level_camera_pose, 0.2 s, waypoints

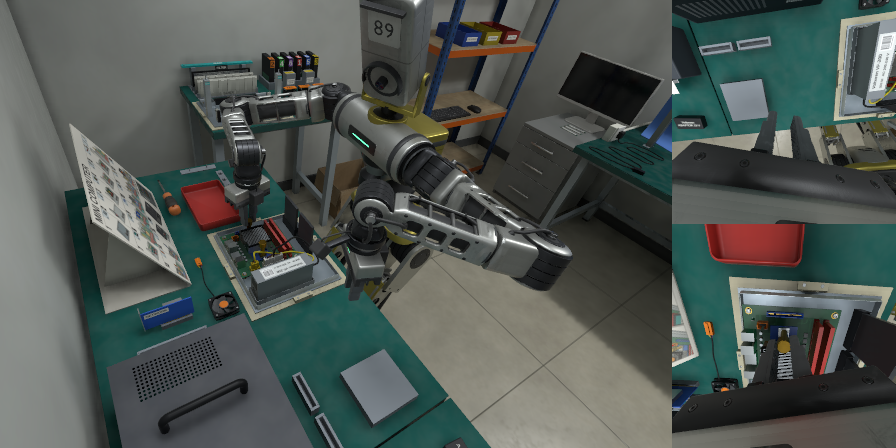R -153 684 791, 0 100 0, 66 0 75, 17. L 104 558 471, 0 100 0, -21 0 98, 21. Base. Camera 777, 8 64 76, 99 -13 0
R462671448500600500566500575017 L526640368500600500479500598021 B500500500

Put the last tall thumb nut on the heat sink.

R462671448500600500580500561027 L526640368500600500480500598021
